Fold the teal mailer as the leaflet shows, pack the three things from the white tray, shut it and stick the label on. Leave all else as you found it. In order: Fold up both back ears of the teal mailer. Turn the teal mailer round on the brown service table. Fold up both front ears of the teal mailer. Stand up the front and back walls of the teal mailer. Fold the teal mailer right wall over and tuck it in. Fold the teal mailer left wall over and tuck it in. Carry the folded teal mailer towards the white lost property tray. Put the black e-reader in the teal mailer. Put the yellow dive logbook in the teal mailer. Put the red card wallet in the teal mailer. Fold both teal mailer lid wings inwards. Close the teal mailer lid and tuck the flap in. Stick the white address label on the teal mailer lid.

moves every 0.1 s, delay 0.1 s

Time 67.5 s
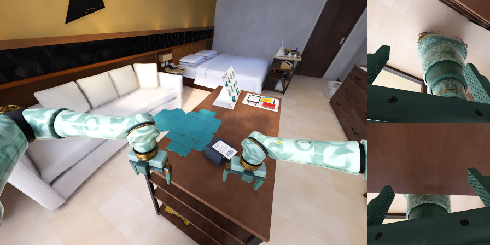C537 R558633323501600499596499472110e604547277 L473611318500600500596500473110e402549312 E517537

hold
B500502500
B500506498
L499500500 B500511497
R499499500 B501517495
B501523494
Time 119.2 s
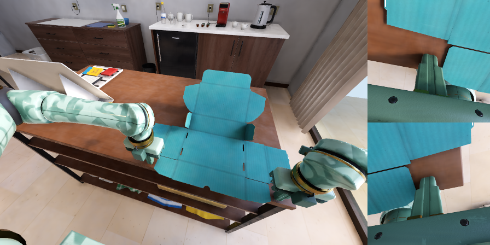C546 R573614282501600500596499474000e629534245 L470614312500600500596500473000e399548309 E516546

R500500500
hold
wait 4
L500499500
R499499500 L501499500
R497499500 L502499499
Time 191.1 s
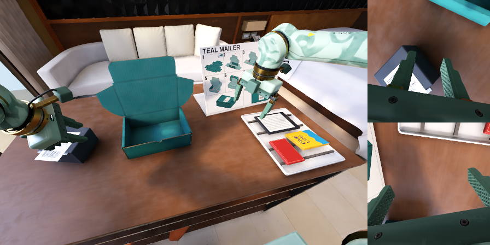C546 R568584351499600499550500413110e616522297 L420580316505588547542541419038e371537236 E484546

R554505505500517499500 L489495494499516507500
R554505506500517499500 L489495494500516507500
R550504506500515499500 L489496494500517507500
R531502503500509499500 L489496493499517506500
R511500501 L489496493499516506500
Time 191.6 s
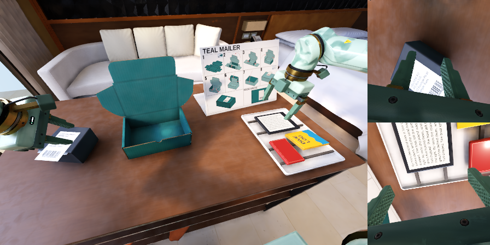C546 R593587354499600499525499403110e624528288 L414577313509589544510543410038e369537230 E484546

L489496494500516507500
L490497494500516506500
L494497496500510504500
hold
hold
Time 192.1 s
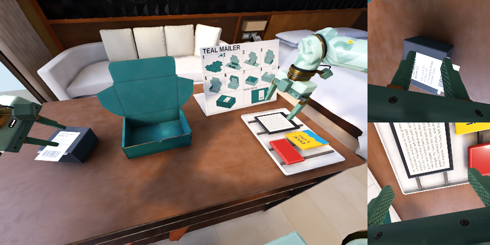C546 R593586354500600499525499403110e624528289 L410576311510590542487543411038e368538227 E484546

hold
R509518505496501499500
R516536510491501498500e486509520 Le500500500
R516541510490501498500
R512536507493501498500
R507530503497500499500
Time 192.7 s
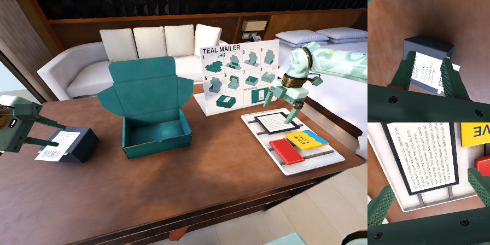C546 R599600357502599488524487404110e618532297 L410576311510590542487543410038e368538227 E484546

R503525500
R502515495
R502506491501500500500
R502502492504500501500
R501503496508500502500 L500500499
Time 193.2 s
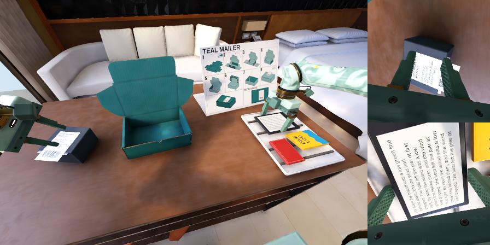C546 R600610356503599487524487404110e619535295 L410576311510590542487543410038e368538227 E484546

R501505498509500502500
R501504498508500502500
R500502498505500501500
hold
hold
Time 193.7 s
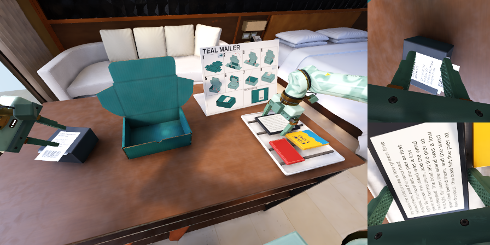C546 R601612355500600500524500403110e624537289 L410576311510590542487543410038e368538227 E484546

hold
R500499500500500500460
R500499500500500500460
R500500500500500500460
R500499499500500500490
R500493499500500500490
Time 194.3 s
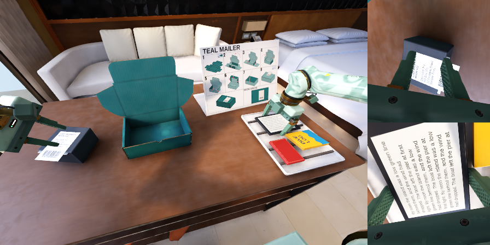C546 R601612355500600499524499403108e624537290 L410576311510590542488543410038e368538227 E484546

R500481500500500500490
R500472500
R500469499
R500477499
R500489499
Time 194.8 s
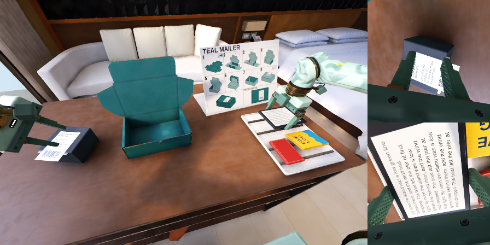C546 R601600355500600500524500403108e625534288 L410576311510590542487543410038e368538227 E484546

R500497500500500500500
hold
hold
R496478499
R489460498
R472464497
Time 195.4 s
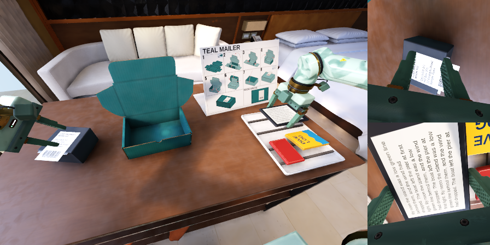C546 R599593355500600500524500403108e625532287 L410576311510590542487543410038e368538227 E484546

R457480496500499500500
R449490496e488488517
R447494495500499500500
R447495494500498501500
R447495494
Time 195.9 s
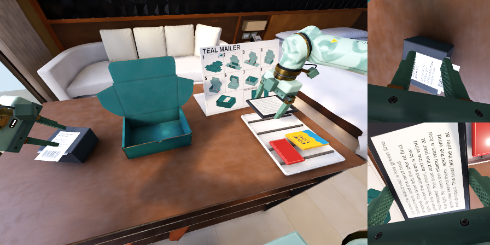C546 R575585353501600500525500403108e618527296 L410576311510590542487543410038e368538227 E484546

R447496495500499501500
R446496494500499500500
R446496493500499500500
R446497493500499501500
R447498493
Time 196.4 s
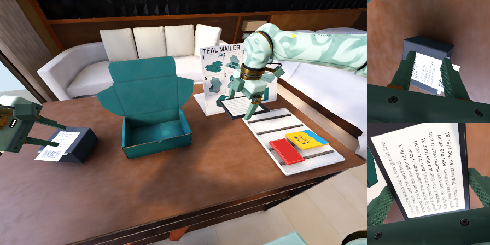C546 R547583350501600499527499404108e603524308 L410576311510590542487543410038e368538227 E484546

R447500492500499501500
R447500491
R447500490e462497516
R448501490e460497514
R447502490
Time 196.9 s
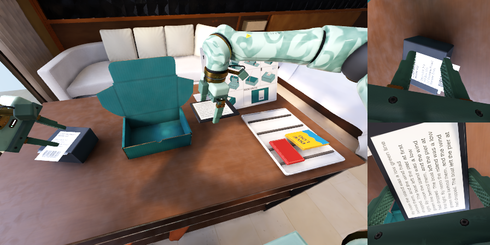C546 R519584345500600499528499404108e583522317 L410576311510590542487543410038e368538227 E484546

R447502490
R447502490
R448501489
R448502489
R448504490
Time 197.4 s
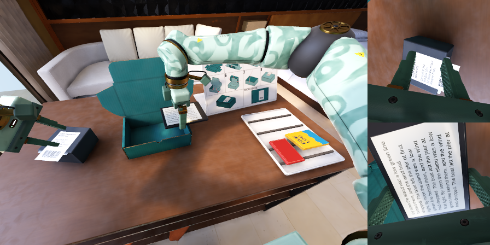C546 R491586339500600499528499404108e557524321 L410577311510590542487543410038e368538227 E484546

R451508492
R465523496
R480539500
R492549503500500501500
R498549504
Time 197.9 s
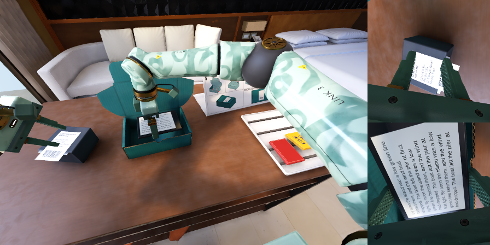C546 R472599337500600499528499404108e541534320 L410577311510590542487543410038e368538227 E484546

R500537503
R500523501501500500510
R501510500
R501503500
hold
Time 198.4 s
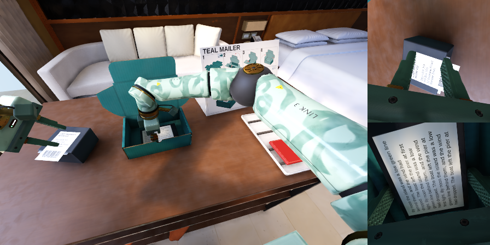C546 R471613338500600500529500404110e539541320 L410576311510590542487543410038e368538227 E484546

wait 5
R501499500
hold
hold
hold
R501487500
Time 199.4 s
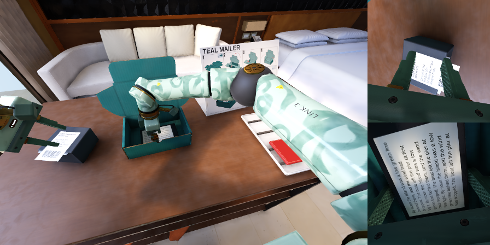C546 R472613338500600500529500404110e540541320 L410577311510590542488543410038e368538227 E484546

R503472500
R506459499
R510452498
R516450499
R524456501
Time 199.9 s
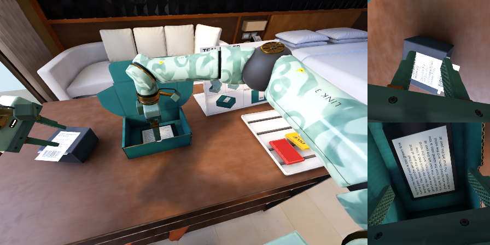C546 R476592338500600500529500404110e546528320 L410577311510590542488543410038e368538227 E484546

R538471504499501500500
R549487507
R554495508
R554497508
R554497507500501499500
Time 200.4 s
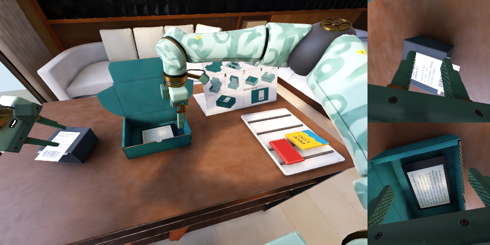C546 R500584342499600500528500404110e570522320 L410577311510590542488543410038e368538227 E484546

R554497507
R555497507
R555497507
R555498505500501499500
R555499502
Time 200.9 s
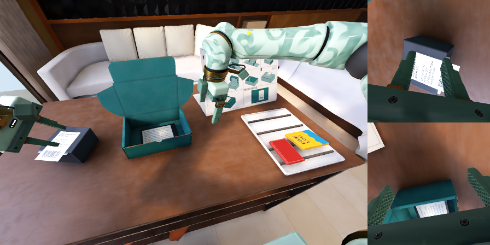C546 R529582345499600500526500404110e594521313 L410576311510590542488543410038e368538227 E484546

R555500499
R556501497500501499500
R555501495
R555502492
R555503490
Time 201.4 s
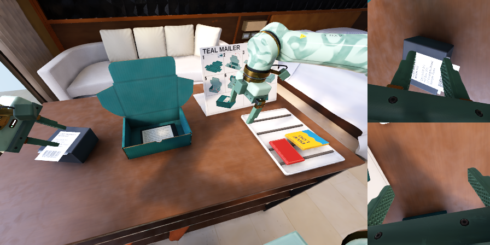C546 R558583344499600500525500403110e615525298 L410576311510590542488543410038e368538227 E484546

R555504489499501499500
R554504489
R554504490500501499500
R555504489500501499500
R555504489
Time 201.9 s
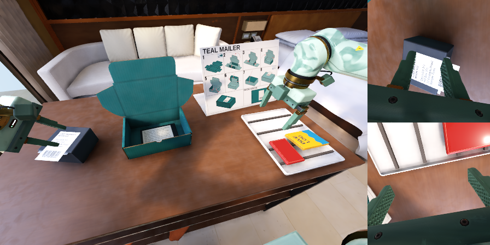C546 R587584338499600500524500403110e630534280 L410576311510590542488543410038e368538227 E484546

R555504489500501499500
R555503489
R554503489499501499500
R551504489
R533503493
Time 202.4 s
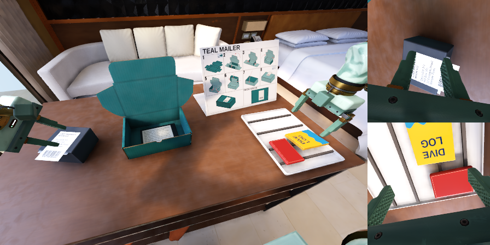C546 R615586333498600500523500403110e636544265 L410576311510590542487543410038e368538227 E484546

hold
hold
hold
R509520503495501498494
R516539505491500497491
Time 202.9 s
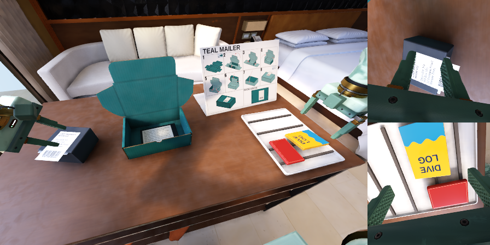C546 R619590333500600497522497403108e636543265 L410576311510590542487543410038e368538228 E484546

R515544505491500498500
R511539502493500499500
R506532499
R503526497
R501515498
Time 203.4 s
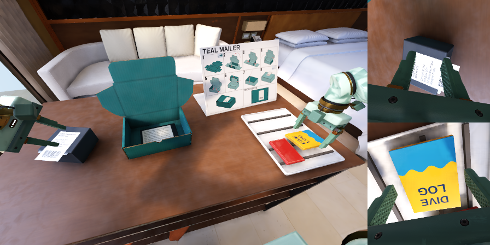C546 R624609334502599486522486404101e634542271 L410576311510590542487543410038e368538227 E484546

hold
hold
hold
R500500499500500500460
R500500499500500500460
R500500499500500500460
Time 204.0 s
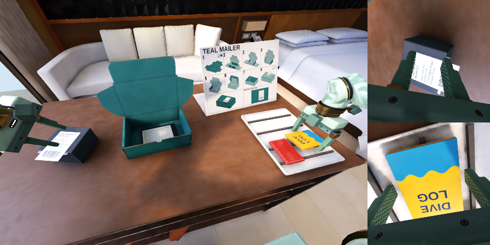C546 R624611334502599486522486403085e634542271 L410576311510590542488543410038e368538227 E484546

R500499500500500500490
R500497500500500500490
R500487500502500500490
R500476501504500500500
R500471501505500501500
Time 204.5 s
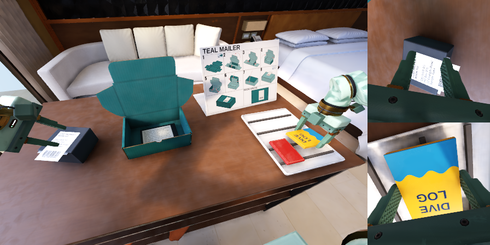C546 R624606334502599490522489403084e635542269 L410576311510590542487543410038e368538227 E484546

R500473500505500501500
R500483500503500501500
hold
R500499500500500500500
hold
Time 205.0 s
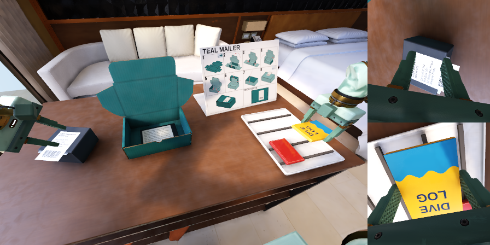C546 R624598334501600494522494403084e636543266 L410576311510590542487543410038e368538227 E484546

R499496500
R495478500
R488462502
R472467505
R455482508501499500500
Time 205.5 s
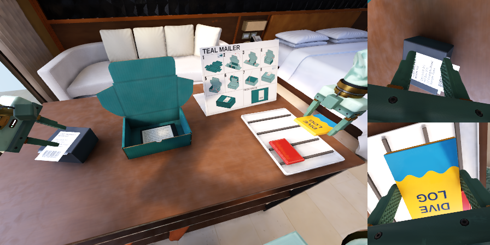C546 R618587336501600495522495403084e635541269 L410576311510590542487543410038e368538227 E484546

R447492510
R446496509501498501500
R446497509
R445497509501499502500e486485529
R445497510501499502500e483484530
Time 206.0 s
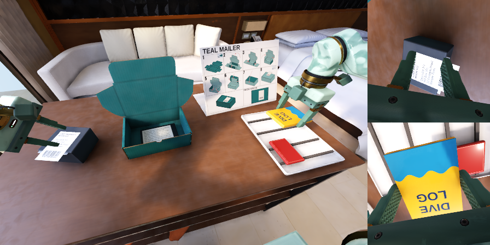C546 R589585341501600496525496403084e629535282 L410577311510590542487543410038e368538227 E484546

R445497510502499501500e479485531
R445498510501499501500
R445497510501499501500
R446497509501499501500
R446497508502498501500
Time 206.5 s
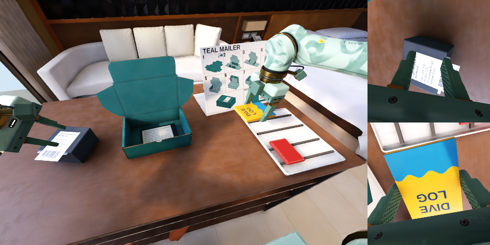C546 R560583346501600498526497404084e615528299 L410576311510590542487543410038e368538227 E484546

R445498506
R445499503
R445500500
R445500498501499502500
R445501495
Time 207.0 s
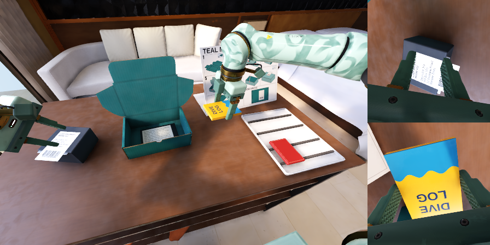C546 R531583347501600499528499404084e595526313 L410576311510590542487543410038e368538227 E484546

R445502492
R445502490
R446502490
R446502490
R445502490
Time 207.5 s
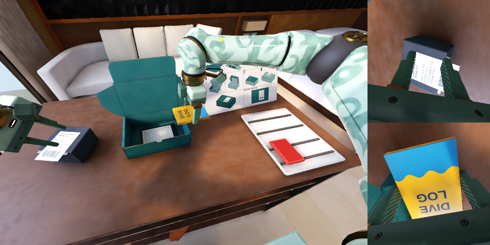C546 R502585342500600499529499404084e571527321 L410576311510590542487543410038e368538227 E484546

R445502490
R448505491500500501500
R457517494
R468531497
R482544501
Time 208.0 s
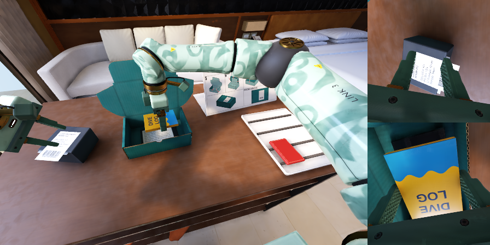C546 R478593338500600499529499404084e548532321 L410576311510590542488543410038e368538227 E484546

R494548504
R500539504
R501524502501500500516
R500511500
R500503500
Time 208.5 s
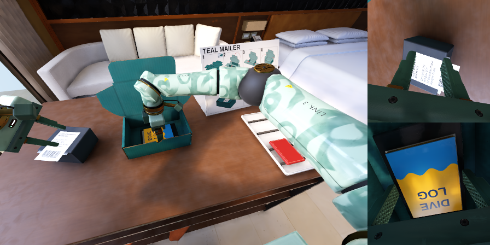C546 R476610339500600500529500404100e545542321 L410576311510590542487543410038e368538227 E484546

hold
hold
hold
hold
R500486499
R501472499
